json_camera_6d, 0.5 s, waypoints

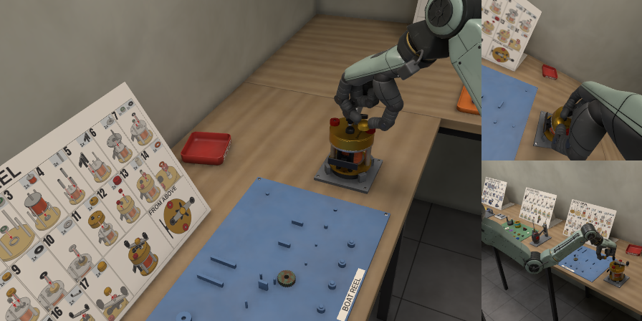R 229 -67 865, 8 80 59, -67 -40 62, 6, tips 22 37 129, 25 71 131, 8 53 78, -13 51 69. Base. Camera 635, -8 -80 -60
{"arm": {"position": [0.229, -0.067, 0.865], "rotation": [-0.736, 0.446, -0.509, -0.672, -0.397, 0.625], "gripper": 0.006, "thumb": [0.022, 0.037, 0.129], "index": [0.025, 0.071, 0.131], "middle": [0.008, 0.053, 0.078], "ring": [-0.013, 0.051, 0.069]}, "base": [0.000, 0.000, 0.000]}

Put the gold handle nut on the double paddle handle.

{"arm": {"position": [0.233, -0.123, 0.930], "rotation": [-0.596, 0.513, -0.618, -0.800, -0.308, 0.516], "gripper": 0.000, "thumb": [0.022, 0.041, 0.127], "index": [0.025, 0.067, 0.129], "middle": [0.008, 0.053, 0.078], "ring": [-0.013, 0.051, 0.069]}, "base": [0.000, 0.000, 0.000]}
